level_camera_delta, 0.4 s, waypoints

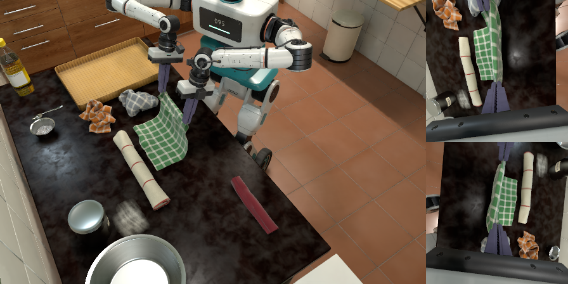R -205 966 1093, -18 94 -30, -84 -31 -45, 2. L -98 966 920, -27 95 -17, 81 32 50, 2. Base. Camera 1897, 0 77 64, 100 0 0

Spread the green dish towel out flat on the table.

R533535521500500499498 L532535520500500499498 B500500500
